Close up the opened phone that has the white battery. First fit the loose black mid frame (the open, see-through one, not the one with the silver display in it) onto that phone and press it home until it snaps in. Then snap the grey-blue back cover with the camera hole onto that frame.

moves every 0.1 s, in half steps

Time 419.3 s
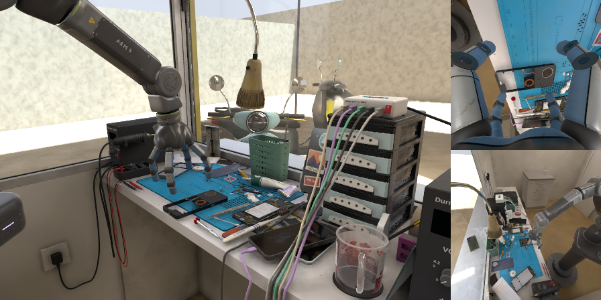C516 R469572450512599510596491475131t500427647i573500647m500574647r427500647e405464387

R579484539525626504500
R579484530527624505500
R573484520532618503500
R565484509537608499500
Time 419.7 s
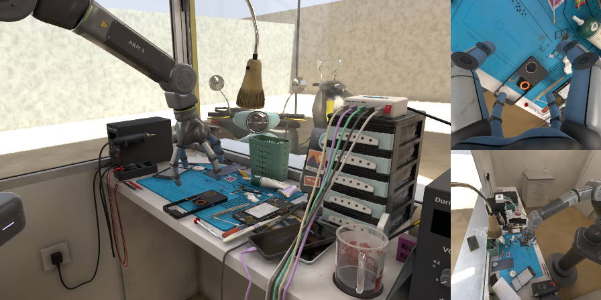C516 R482569455517597515559502420131t500427647i573500647m500574647r427500647e407467394

R548486496547590488500
R530486486555572477500
R514488478562556467500
R504490471567546463500
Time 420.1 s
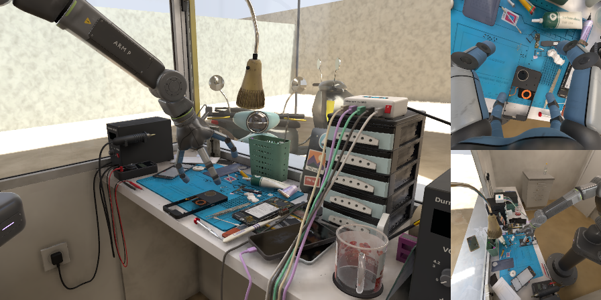C516 R487567454537587533525524406131t500427647i573500647m500574647r427500647e403463391

R497494467569540464500
R494496465565534466500e516496393
R493496469555526473500
R495494479542518479500
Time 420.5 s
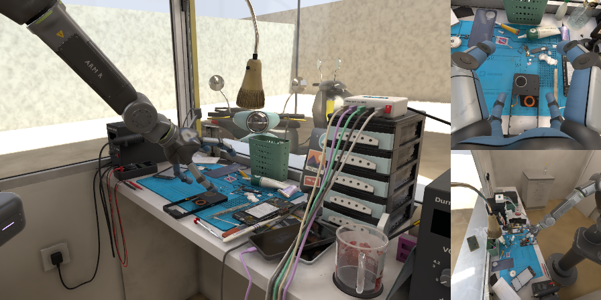C516 R487567449556567548515549414131t500427647i573500647m500574647r427500647e403460376

R497494489527510487500
hold
hold
hold
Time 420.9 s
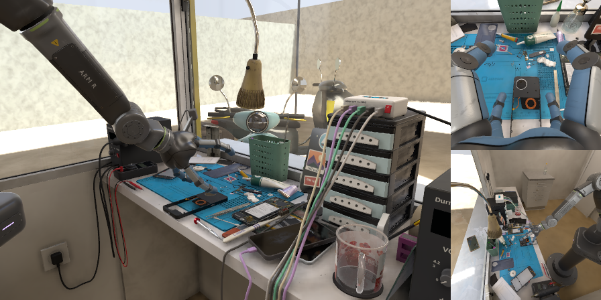C516 R487565448562558553515558420131t500427647i573500647m500574647r427500647e405462370

hold
hold
R504518502m500499500
R507536504499502502500t500501500i498500500m500498500r501500500
R511554506499504502500t500504501i495500501m500495501r504500501
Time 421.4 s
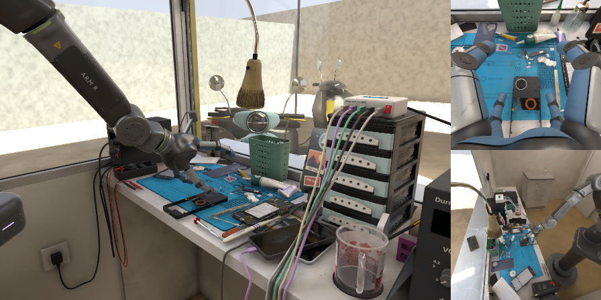C516 R487568448562558553515558420130t500427647i573500647m500573647r427500647e407463370

R510558507t500502500i498500500m500499500r501500500
R507552504i498500500m500498500r501500500
R502538501t500503500i494500501m500494501r506500501
R499524497t500503499i497500499m500497499r503500499
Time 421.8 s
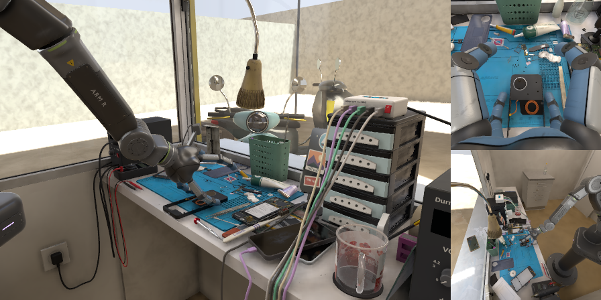C516 R488575449562558552513558419125t500430647i570500647m500570647r429500647e412468372

R498514499t500503499i497500499m500497499
R498510499t500503500i498500499m500497499r502500499
R496506498t500503500i496500500m500495500r504500500
R496506498t500503500r505500500
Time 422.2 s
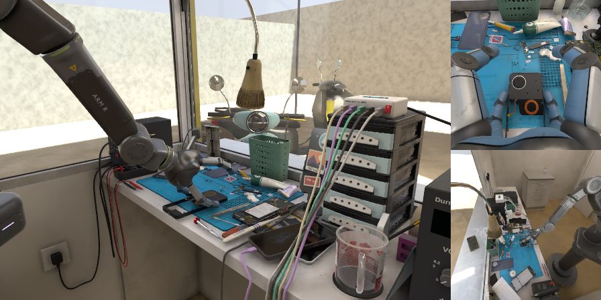C516 R488578449563558552513558419115t500434647i565500646m500565646r434500647e413469372

R497506496t500503500i496500500m500496500r505501500
R497506496t500503500r500501500
R497506496t500503500
Rt500501500i495500500m499495500r505502500
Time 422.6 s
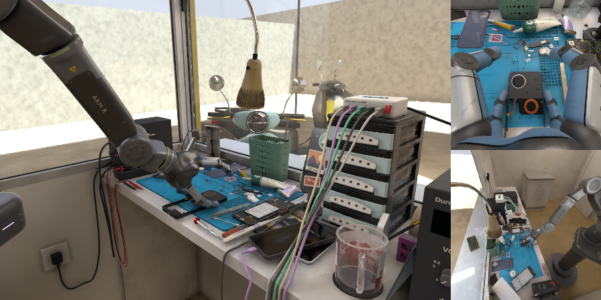C516 R488578448563558552513558419108t500438646i561500646m501562646r437498647e413470372

Rt500503500i491500500m499491500r509502500
Rr509503500
Rt500501500i503500500m498501500r501503500
Rt500499500m496502500
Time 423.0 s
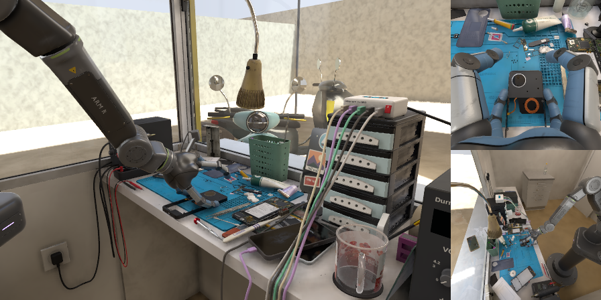C516 R487579448563558552513558419103t500441646i554500646m503559646r440497646e414470372

Ri506500500r500504500
Rm495500500
R500496500r501504500
R503490499m495500500r501505500
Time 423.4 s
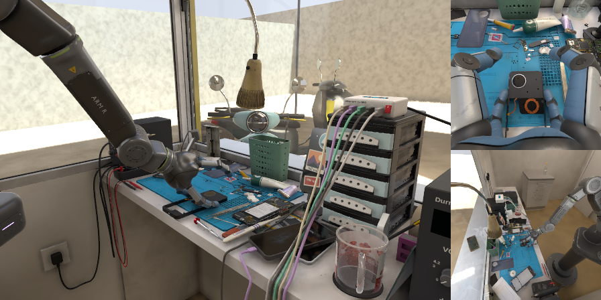C516 R488578448563558552513558419106t500440646i560500646m502562646r438499646e413470372

R511476497m495499501
R523464492m495498501
R544458485r503503501
R567460476m497495500
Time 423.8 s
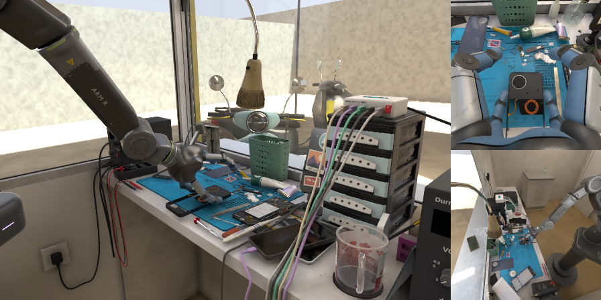C516 R492573447563558552513558419108t500440646i560500646m499564647r437500647e412468370

R591470469r505503500
R608480462m498494500
R620490457m498494500r506503500
R623496456500502500500m498493500
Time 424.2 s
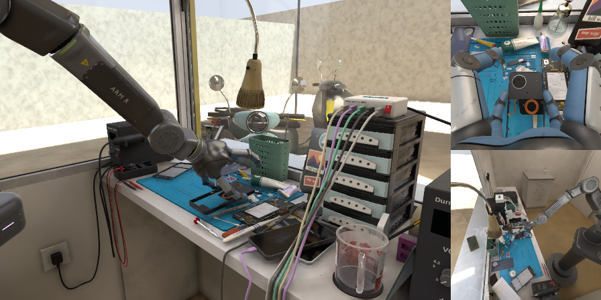C516 R508570441562559552513558419107t500440646i560500646m499563647r437500646e416473364

R623498456r506503500
R614498459m498493500r507502500
R596500464m498492500
R571500472
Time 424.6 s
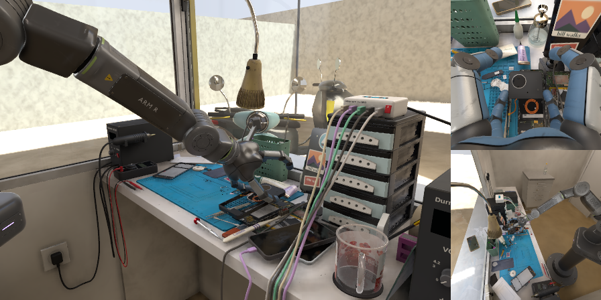C516 R526570435563559551512558419106t500439646i560500646m501562646r438499646e422483359

R541500483r507503500
R521500491m496493500
hold
hold
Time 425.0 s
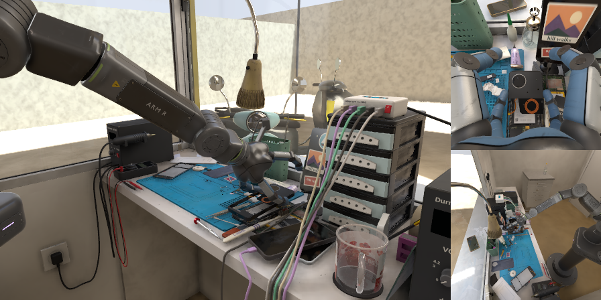C516 R530570434563559551512558419106t500439646i560500646m501561646r439499646e424487358

Rm496493501r507504501
Rm496492501
Rm495492500r507505501
Rr508505500
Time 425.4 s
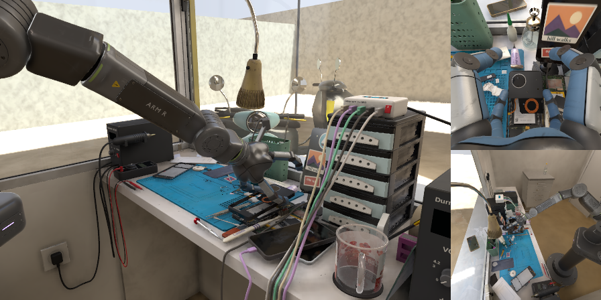C516 R530570434563558551512558419105t500439646i560500646m501561647r439499647e424487358

hold
hold
R503508504500500504500
R508516506501500507500m494492500r508506500
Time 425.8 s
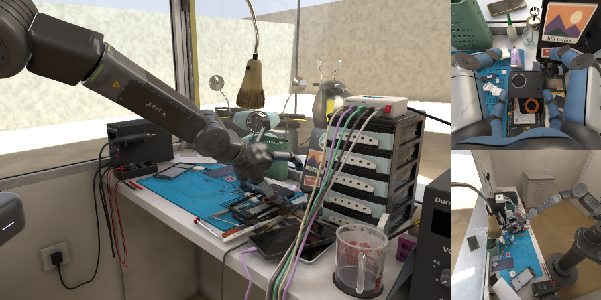C516 R530571434562559551512558419105t500439646i560500646m501561647r439499647e424487358

R509524509503500508500
R510526507503498508500
R505522507
R503516506502500501500
